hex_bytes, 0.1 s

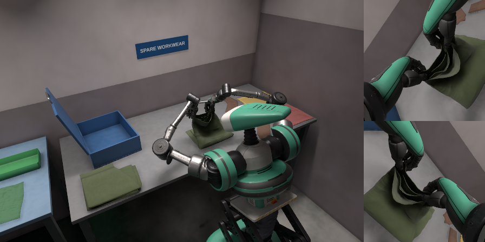R 156 823 1339, 2 100 2, -71 0 70, 0, tips 16 56 122, 21 70 126, 4 67 125, -12 62 122, -27 65 109. L 43 824 1287, -3 100 1, 3 1 -100, 0, tips 17 -56 122, 22 -70 125, 4 -62 125, -12 -60 122, -27 -62 109. Base. Camera 1003, -2 55 84, 100 4 0

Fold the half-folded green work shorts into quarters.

7EE82D820800800800FFF8008008008008008008008008008008008008008008007F17D382D800800800FFF800800800800800800800800800800800800800800800800800800
